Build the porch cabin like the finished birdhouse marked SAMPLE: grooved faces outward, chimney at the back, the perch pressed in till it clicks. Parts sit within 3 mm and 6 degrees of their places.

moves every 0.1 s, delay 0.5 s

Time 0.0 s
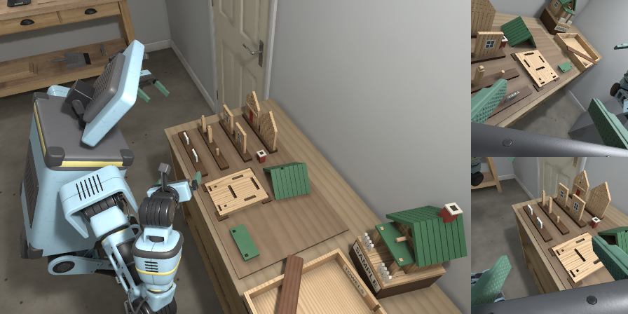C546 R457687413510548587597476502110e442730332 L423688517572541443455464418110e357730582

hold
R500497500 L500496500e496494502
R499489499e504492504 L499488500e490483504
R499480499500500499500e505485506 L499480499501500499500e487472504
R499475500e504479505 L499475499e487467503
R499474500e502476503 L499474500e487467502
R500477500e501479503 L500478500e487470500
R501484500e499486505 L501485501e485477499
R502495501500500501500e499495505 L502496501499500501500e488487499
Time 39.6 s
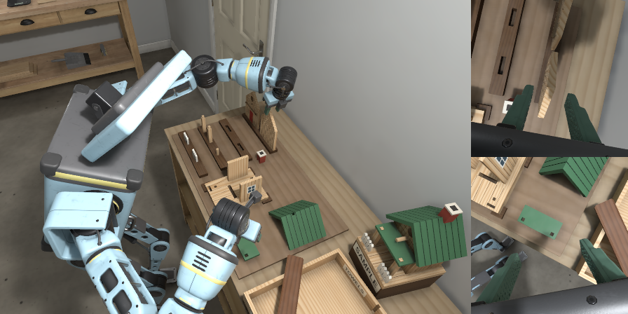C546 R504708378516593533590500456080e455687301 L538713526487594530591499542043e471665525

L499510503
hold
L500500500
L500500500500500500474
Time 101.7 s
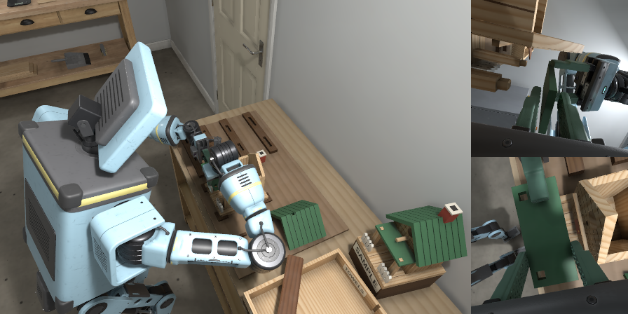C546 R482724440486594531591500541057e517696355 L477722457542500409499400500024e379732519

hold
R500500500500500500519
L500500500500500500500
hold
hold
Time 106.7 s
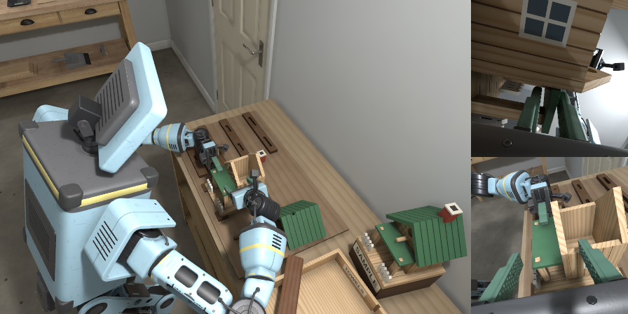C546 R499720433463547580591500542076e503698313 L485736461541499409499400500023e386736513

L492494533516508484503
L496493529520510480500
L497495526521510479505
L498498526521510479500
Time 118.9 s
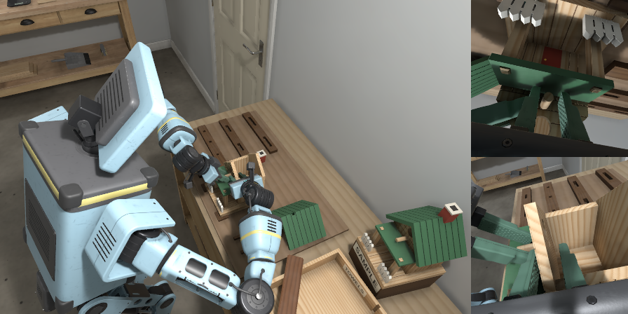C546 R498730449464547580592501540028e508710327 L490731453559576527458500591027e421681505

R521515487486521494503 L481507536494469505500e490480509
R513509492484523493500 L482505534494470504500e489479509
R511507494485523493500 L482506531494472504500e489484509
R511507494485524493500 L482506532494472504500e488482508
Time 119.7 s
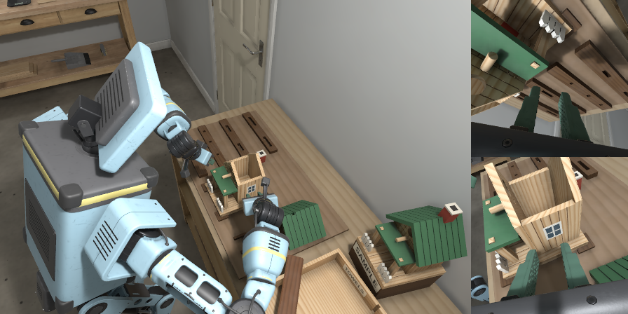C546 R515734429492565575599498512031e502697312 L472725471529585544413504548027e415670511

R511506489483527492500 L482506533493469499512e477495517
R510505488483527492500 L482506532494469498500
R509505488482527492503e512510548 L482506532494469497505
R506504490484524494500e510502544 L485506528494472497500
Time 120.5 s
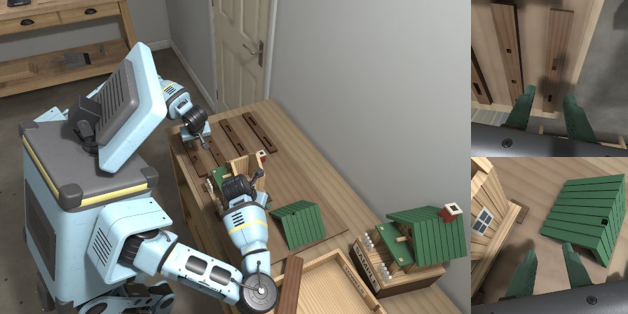C546 R524739420550585518577466447038e513706339 L456730499488594531409502459041e398669525

R505502491489518495500e506457530 L490505521497480496500
R507504489489518495500e503465527 L489504523498478495504
R515511483489517496500e501481517 L487505527498474495500
R521516479491514496500e500493508 L487506531498471494503
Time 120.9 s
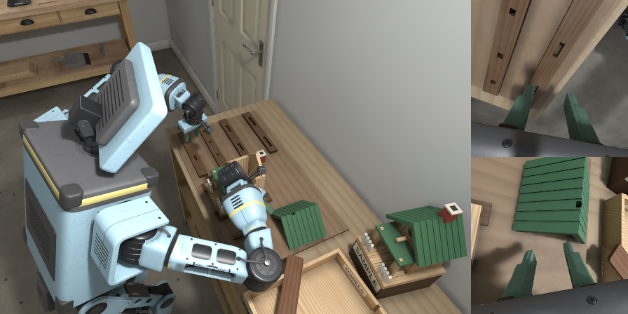C546 R526741417556581486557449435038e517700352 L451732509484597519428502431045e390672530

R519516481495509498500e500495500 L487506532498469493500
R514512487e500494497 L486505533499469492504
R507506494e500496497 L485505534501469492500
L486506534502469493503
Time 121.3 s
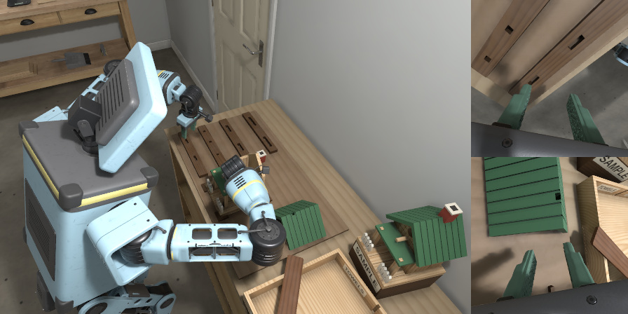C546 R528742413556574462538437433038e518687361 L448734517485598511449502414049e383673533

L487506535503469493500
R500500500499500500500 L486506536504469493500
L486505535505470493500
L486505535505470493500e479499500
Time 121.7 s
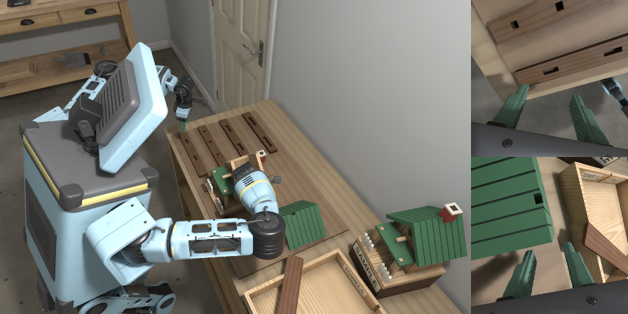C546 R536748405552568448527429434038e518684362 L441736533494600502498502400056e368677538

L486505536505469493500e483500500
L486504536505470494500
L486506532504472495500
L488503529504475495500
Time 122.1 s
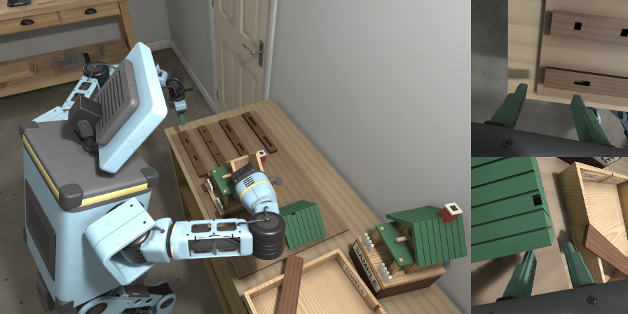C546 R537748405552568448527429435038e518684362 L436739548503600505543503410059e357679539

L491503521504481496500
L494502514503488497500
L497501506501495499500
hold
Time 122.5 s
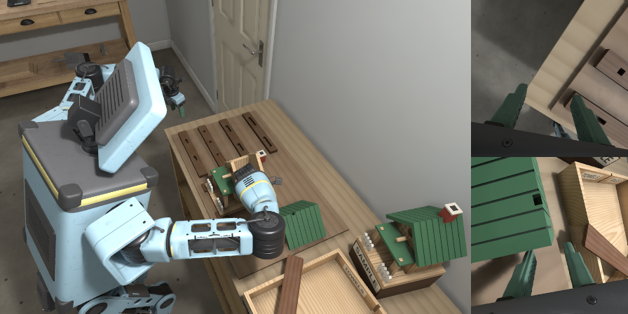C546 R536748405552568448527429435038e518684362 L430741563508599514579502438059e351680539

L501500500500500500500
hold
R501501499
R505505497e500496498
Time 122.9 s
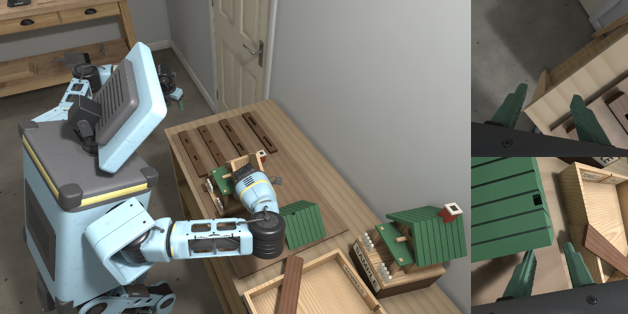C546 R536748405552568448527429435038e518684362 L426742572509598520592500460059e349681539

R509509493500500500497e500493497
R512512490e500497494
R514514489500499501497
R512512492
R508509494
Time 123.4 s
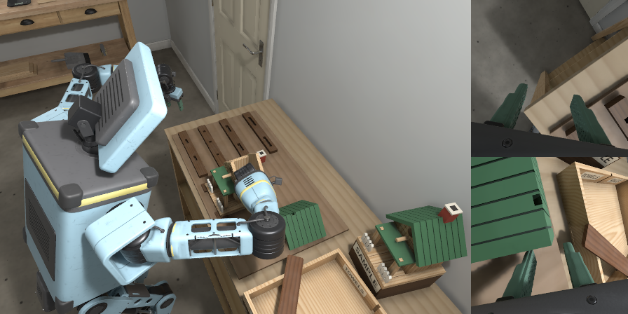C546 R537749405552568448527429435038e518683362 L426742572509598520592500460059e349681539

hold
hold
hold
R501500500501500500468
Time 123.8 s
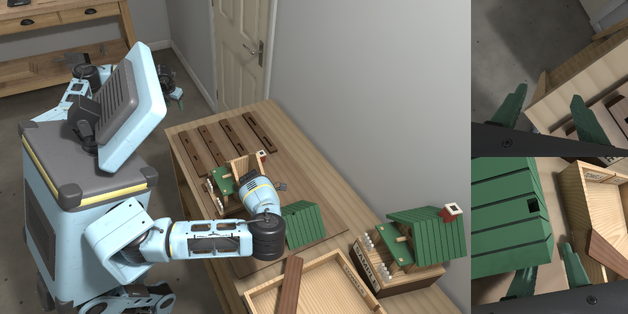C546 R542754401552568448528429435032e518683359 L426742572509598520592500460059e349681539

R501500500
R500500500500500500500
hold
hold
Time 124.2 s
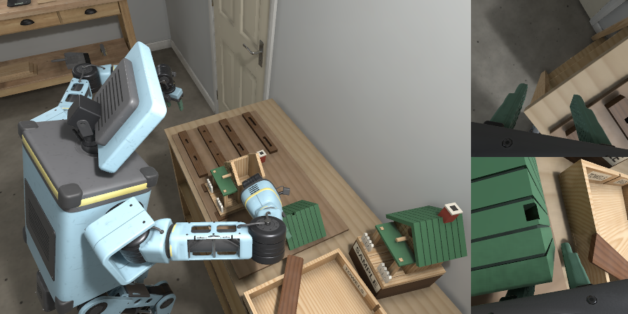C546 R543755400552568448528429435032e518684359 L426742572509598520592500460059e349681539

hold
R499491501
R499481503
R498469508
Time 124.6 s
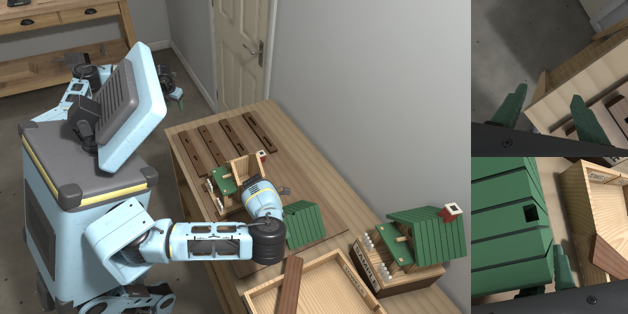C546 R544755400552568448528429435012e518684358 L426742572509598520592500460059e349681539

R496461514e499477507
R494452519e496462515
R494447521e493456517
R494444522e490455517 Le500500500
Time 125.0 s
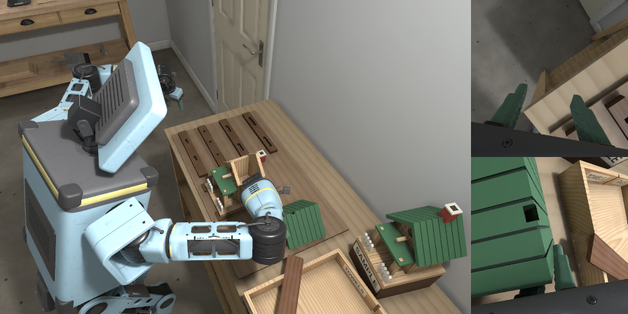C546 R543752400552568448528429435012e518682358 L427742572509598520592500460059e349681539

R493447520e488460516
R494444522501499500500e484457516
R494446523501496500500e484463513
R495452524501488499500
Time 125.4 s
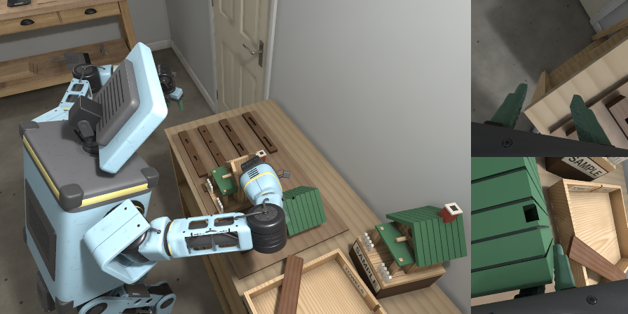C546 R542732408552568448528429435012e517668363 L427742572509598520592499460059e349681539

R496459525501479499500
R498475522500472499500
R500489518500469499500
R500498516501468499500
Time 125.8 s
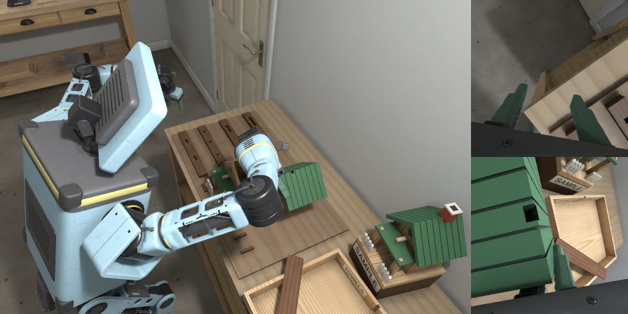C546 R539709417553569450530430436012e511651370 L426742572509598520592500460059e349681539

R499499516501468499500
R498500516501468500500
R498499516501467500500
R497500516501467500500
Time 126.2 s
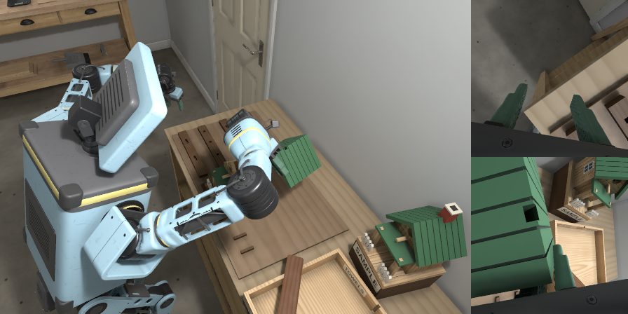C546 R539698426568568473552429452012e508645365 L426742572509598520592500460059e349681539

R496500516501468500500
R496500515501468500500
R495499515501468500500e500514471
R494499515501468500500e499513475
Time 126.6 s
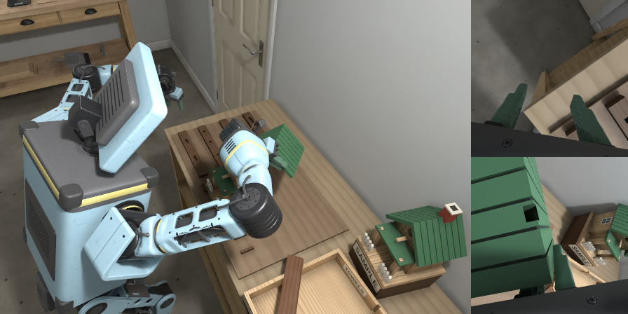C546 R538698434572568509569430481012e510648353 L426742572509598520592499460059e349681539

R493500514501468500500e499514478
R493501513500468500500e499512483
R493500513500468501500
R492499513500469501500
